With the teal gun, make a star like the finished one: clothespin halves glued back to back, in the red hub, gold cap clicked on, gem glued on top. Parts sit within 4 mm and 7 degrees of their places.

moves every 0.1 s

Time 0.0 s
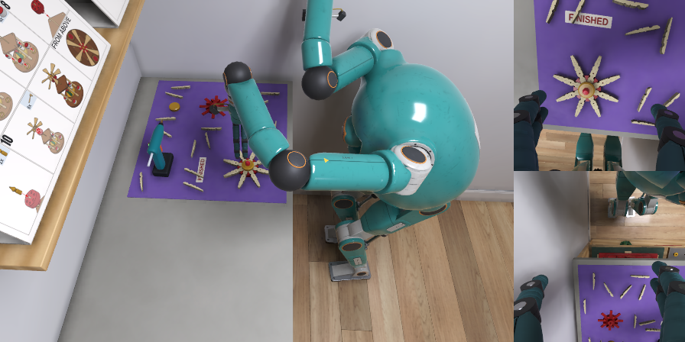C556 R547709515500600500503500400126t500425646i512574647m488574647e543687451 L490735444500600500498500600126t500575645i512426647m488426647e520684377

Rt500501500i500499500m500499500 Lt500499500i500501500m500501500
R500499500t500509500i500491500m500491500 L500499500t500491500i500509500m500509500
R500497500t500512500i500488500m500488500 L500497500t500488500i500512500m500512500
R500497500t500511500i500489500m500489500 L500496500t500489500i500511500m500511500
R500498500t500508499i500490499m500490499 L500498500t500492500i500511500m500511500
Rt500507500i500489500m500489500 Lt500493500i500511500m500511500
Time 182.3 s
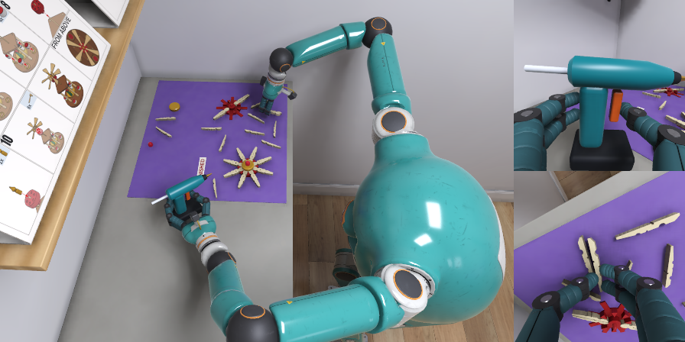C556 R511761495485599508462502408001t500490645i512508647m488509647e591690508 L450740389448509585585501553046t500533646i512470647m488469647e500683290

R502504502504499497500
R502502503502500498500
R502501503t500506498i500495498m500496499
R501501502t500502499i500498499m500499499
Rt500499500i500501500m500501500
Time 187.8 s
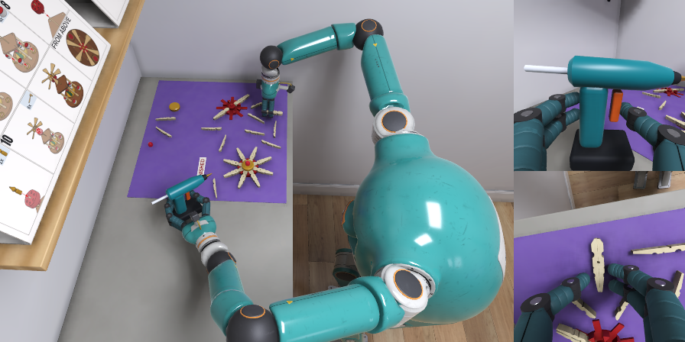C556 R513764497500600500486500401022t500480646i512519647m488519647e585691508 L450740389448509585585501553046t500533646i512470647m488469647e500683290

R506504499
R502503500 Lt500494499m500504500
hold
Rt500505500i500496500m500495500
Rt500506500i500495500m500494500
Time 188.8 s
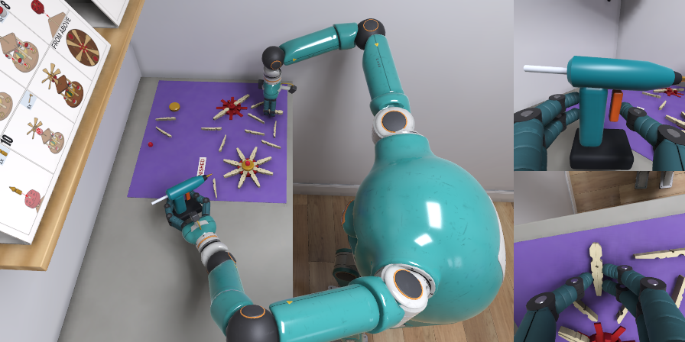C556 R513764497499600501486500401011t500483647i512512647m488510647e587691508 L450740389448509585585501553046t500533646i512469647m488469647e500683290

Rt500505498i500498499m500498499
Rt500509497i500496498m500496498
Rt500512495i500495497m500495497
hold
hold
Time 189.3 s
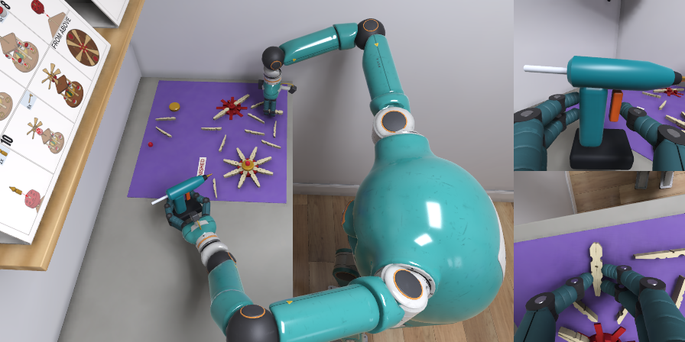C556 R513764497499600501486500401008t500484646i512511646m488508647e587691508 L450740389448509585585501553046t500533646i512469647m488469647e500683290

Ri500495498
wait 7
R500501498
R500497498
R499487499i500494498m500495498
R497477502500503500500
R488477510500515500500t500509497
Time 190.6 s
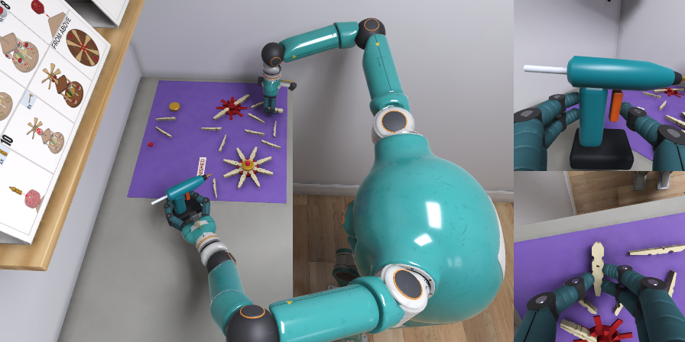C556 R513759497500600500485500401008t500485646i512512647m488509647e587691508 L450740389448509585585501553046t500533646i512469647m488469647e500683290

R477482518499529500500i500492497
R466490526499540500500
R460496531500546500500e460504493
R458501533501548500500e456504489
R458502533501549501500
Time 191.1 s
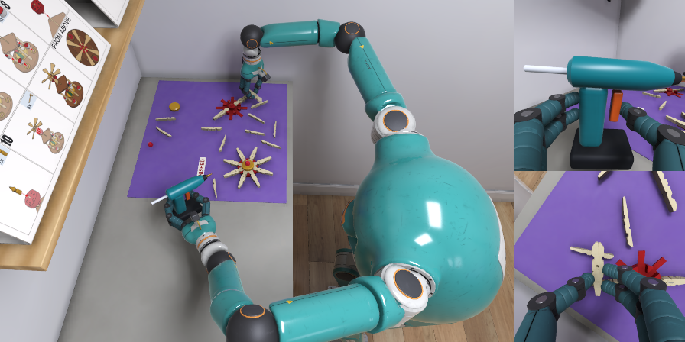C556 R497754509500600499429500429008t500485646i512512647m488509647e569692504 L450740389448509585585501553046t500533646i512469647m488469647e500683290

R462505530501545501500
R467506526501540501500
R476506519501530501500
R485504513501519500500
R493502507501510500500
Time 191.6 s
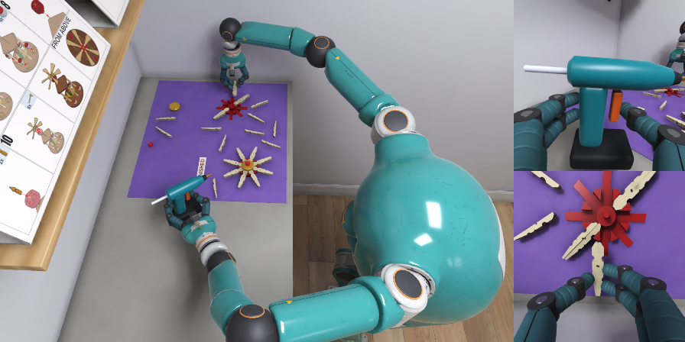C556 R479757523500600500400500495008t500485646i512512647m488509647e549698495 L450740389448509585585501553046t500533646i512469647m488469647e500683290

hold
hold
hold
hold
hold
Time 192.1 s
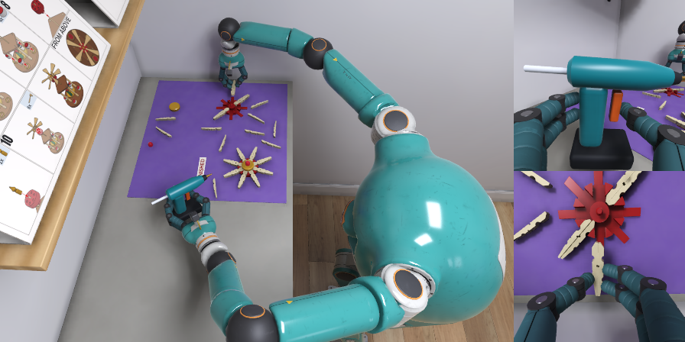C556 R478757523500600501400500498008t500485646i512512647m488509647e548698495 L450740389448509585585501553046t500533646i512469647m488469647e500683290

R497508501500497500500
R495515502500496500500
R496515500500497500500
R499510499
R500505497
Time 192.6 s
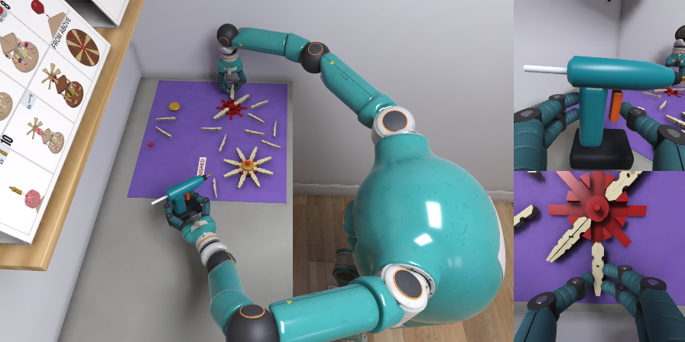C556 R477763523500600501400500494008t500485646i512512647m488509647e546701494 L450740389448509585585501553046t500533646i512469647m488469647e500683290

R500501496
R500500495
R500500494
R500500495
R500500495
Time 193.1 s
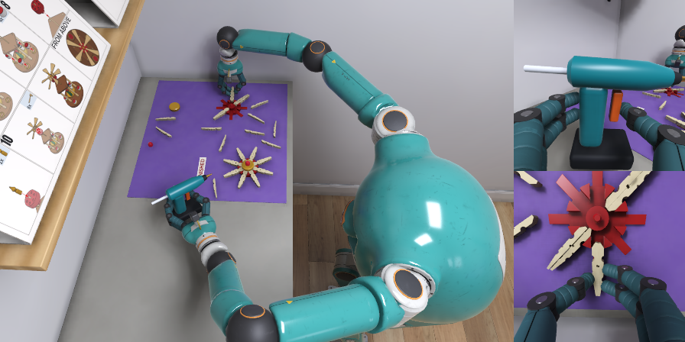C556 R477763520500600501400500494008t500485646i512512647m488509647e547701495 L450740389448509585585501553046t500533646i512469647m488469647e500683290

R500500494
R500500494t500508497
R500500495i500491496
R500500496
R500502498
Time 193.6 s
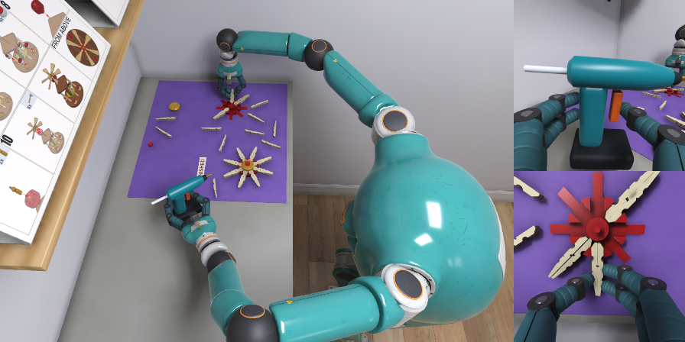C556 R477763518500600501400500494008t500485646i512511646m488509647e549700495 L450740389448509585585501553046t500533646i512469647m488469647e500683290

R500503499t500506498i500494498m500496498
R500503500t500502499i500498499m500499499
Rt500499500i500501500m500501500
Rt500498500i500502500m500502500
Rt500497500i500503500m500503500
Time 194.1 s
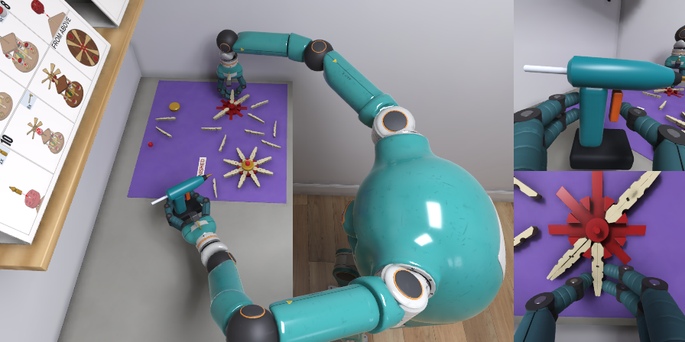C556 R477764518500600501400500494012t500483646i512513647m488510647e549701495 L450740389448509585585501553046t500533646i512469647m488469647e500683290

Rt500496500i500504500m500505500
Ri500504500m500507500
Rt500499499
Ri500502500
hold
hold
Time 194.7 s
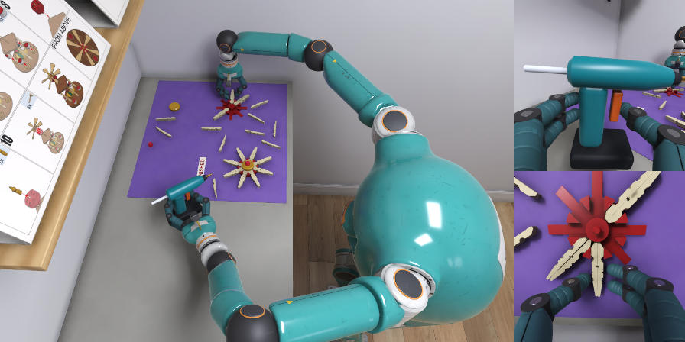C556 R477764517500600501400500494020t500480645i512518647m488518647e549701495 L450740389448509585585501553046t500533646i512469647m488469647e500683290

hold
R500488499
R498477496500498500500
R493475486500486500500t500503499i500497499m500497499
R487482474500473499500t500501500i500499500m500499500
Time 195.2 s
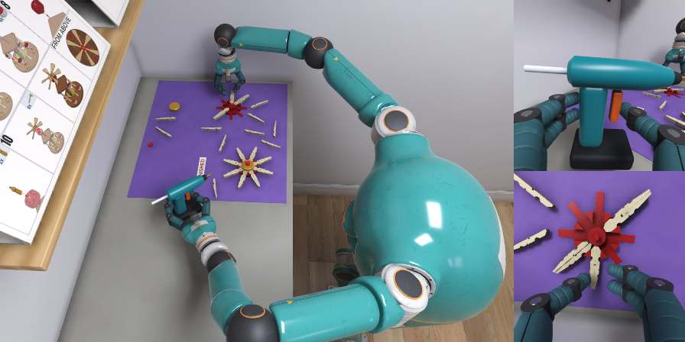C556 R476757515500600501401500485019t500481645i512517646m488517647e548698495 L450740389448509585585501553046t500533646i512469647m488469647e500683290

R480489462500462499500t500502499i500498499m500498499
R476495454500455500500t500505499i500496499m500496499
R475500450500451500500t500500501i500501500m500501500
R475502451500451500500t500499501
R477504455500455500500e479501481
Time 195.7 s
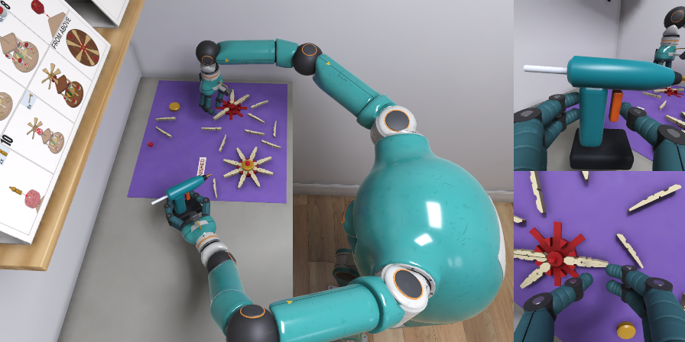C556 R463755488500600500451500413016t500483645i512516646m488516646e539697487 L450740389448509585585501553046t500533646i512469647m488469647e500683290

R480505461500461500500e480500481
R485504471500471500500
R491503481500481500500
R495501491500490500500
hold
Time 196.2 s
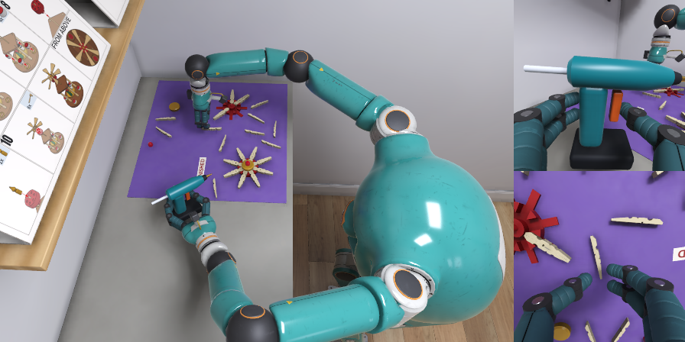C556 R457756477500600500488500401017t500482645i512517646m488517646e532698480 L450740389448509585585501553046t500533646i512469647m488469647e500683290

R500500500
hold
R500501500
R500507500
R501514499
R501515499
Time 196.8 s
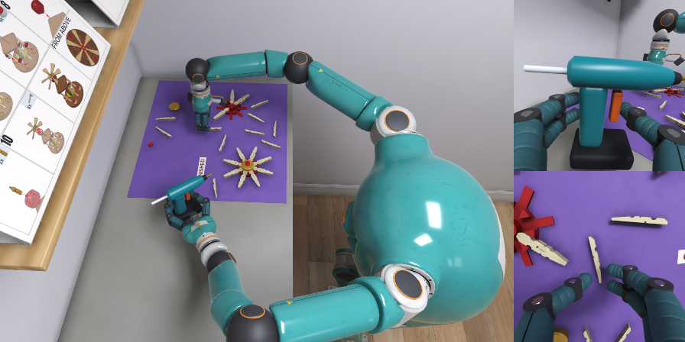C556 R457760477500600500488500401017t500482645i512517646m488517646e532699480 L450740389448509585585501553046t500533646i512469647m488469647e500683290

R500514500t500504500i500497500m500497500
R500511500t500505500i500496500m500496500
R500509500
R500505500t500505500i500496500m500496500
R500502500t500505500i500496500m500496500
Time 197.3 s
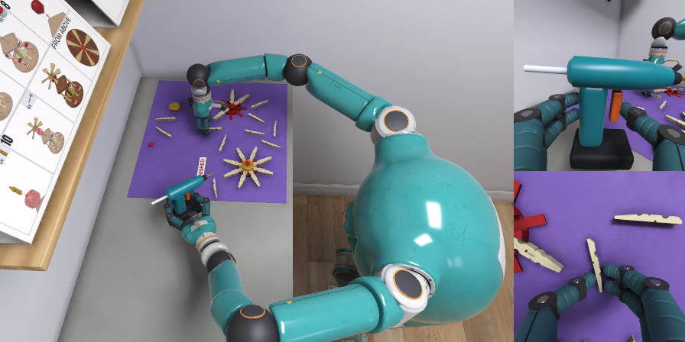C556 R457765477500600500488500401008t500488645i512513646m488513646e532702480 L450740389448509585585501553046t500533646i512469647m488469647e500683290

Ri500496500m500496500
Rt500505500i500496500m500496500
Rt500505499i500496500m500496500
Rt500501499i500501500m500501500
Rt500504498i500498499m500498499
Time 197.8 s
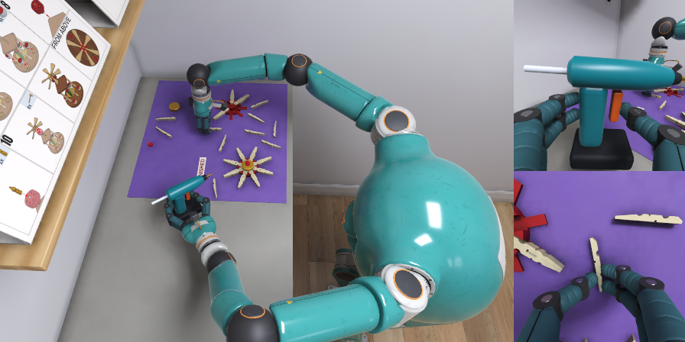C556 R457765477500600500488500401003t500489646i512510647m488510647e532702480 L450740389448509585585501553046t500533646i512469647m488469647e500683290

Rt500507497i500495498m500496498
R500499499t500508497i500494498m500494498
R500488499
R501475497500498500500
R506465489500489500500t500507497
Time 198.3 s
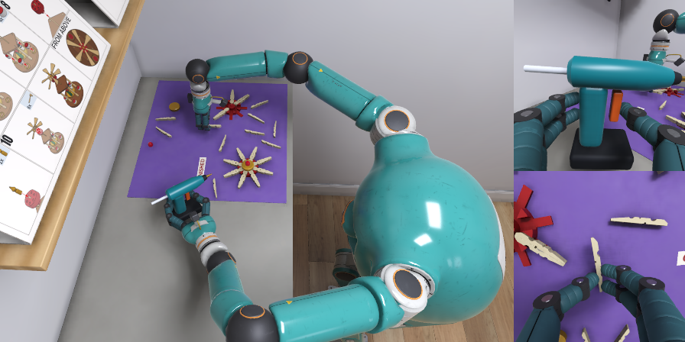C556 R458758476500600500491500400001t500491645i512510647m488509646e532699480 L450740389448509585585501553046t500533646i512469647m488469647e500683290

R512462478500478500500
R517462467501469500500
R521464458501463500500
R521471456500461499500
R521478458500460499500
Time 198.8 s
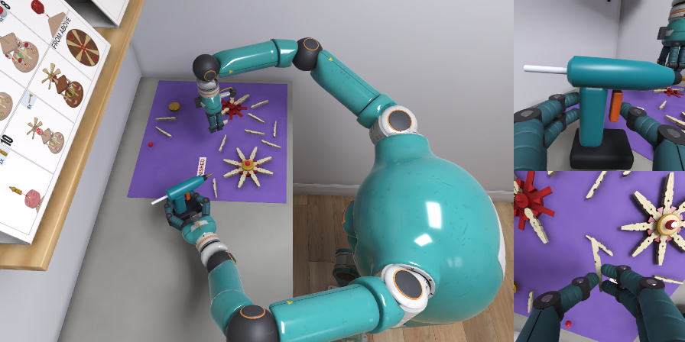C556 R468740456499600500551501414001t500491645i512510647m488509646e538690483 L450740389448509585585501553046t500533646i512469647m488469647e500683290

R519484460501456500500
R519485461501452500500
R521486458501449499500
R522487454501449499500e496491492
R523487452501449499500
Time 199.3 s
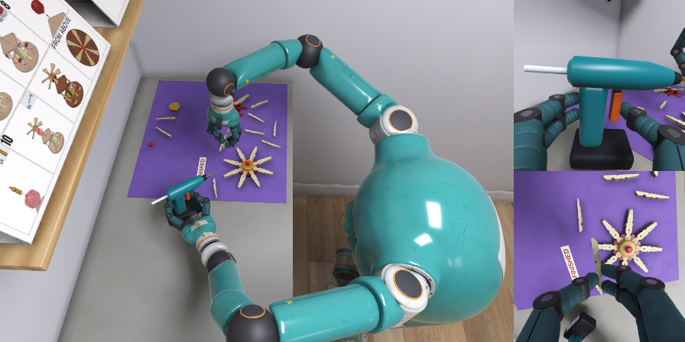C556 R480732434498600501599502488001t500491645i512510647m488509646e537686482 L450740389448509585585501553046t500533646i512469647m488469647e500683290

R523487452501448499500
R521489455501449499500
R515490459501453499500
R500492461501467499500
R485495464500485499500
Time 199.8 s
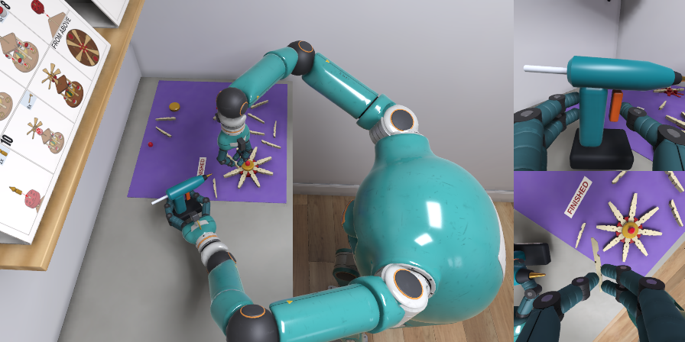C556 R486726411499600502579500561001t500491645i512510647m488509646e531684472 L450740389448509585585501553046t500533646i512469647m488469647e500683290

R478497473500495500500i500494497
R478499483
R483500490
R488500493
R493500496
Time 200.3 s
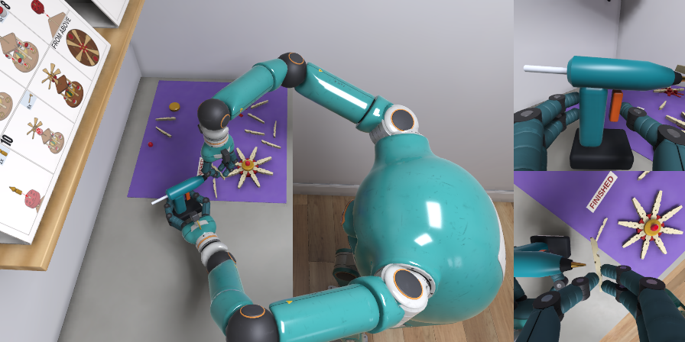C556 R477726403499600502578500563001t500491645i512510646m488509646e524684460 L450740389448509585585501553046t500533646i512469647m488469647e500683290

hold
hold
hold
Lt500490498i500506499m500508498
Lt500486496i500509498m500511497
